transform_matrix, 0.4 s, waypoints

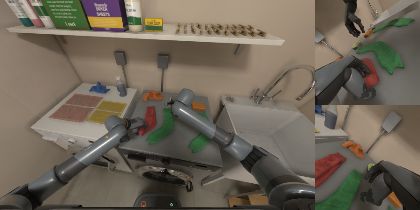R 599 -109 958, 0 1 -100, 100 2 0, 37, tips 16 20 123, 26 74 125, 6 74 125, -15 74 121. L 489 109 870, 7 -7 -100, -70 71 -10, 43, tips 17 -17 124, 26 -77 125, 6 -77 124, -15 -77 121. Base. Head 0 46. Camera 130 0 1477, 70 0 -72, 0 -100 0
right matrix: -0.024 1.000 0.001 0.599 1.000 0.024 0.012 -0.109 0.012 0.001 -1.000 0.958; gripper: 0.037; thumb: 0.016 0.020 0.123; index: 0.026 0.074 0.125; middle: 0.006 0.074 0.125; ring: -0.015 0.074 0.121
left matrix: -0.710 -0.701 0.065 0.489 -0.704 0.707 -0.074 0.109 0.006 -0.099 -0.995 0.870; gripper: 0.043; thumb: 0.017 -0.017 0.124; index: 0.026 -0.077 0.125; middle: 0.006 -0.077 0.124; ring: -0.015 -0.077 0.121
base: 0.000 0.000 0.000
head: 0.001 0.799

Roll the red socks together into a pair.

right matrix: -0.029 1.000 0.011 0.600 1.000 0.029 0.012 -0.109 0.012 0.011 -1.000 0.958; thumb: 0.016 0.020 0.124; index: 0.026 0.073 0.124; middle: 0.006 0.073 0.125
left matrix: -0.709 -0.702 0.071 0.489 -0.705 0.704 -0.081 0.110 0.007 -0.108 -0.994 0.866; gripper: 0.039; thumb: 0.017 -0.020 0.123; index: 0.026 -0.075 0.125; middle: 0.006 -0.076 0.124; ring: -0.015 -0.073 0.121
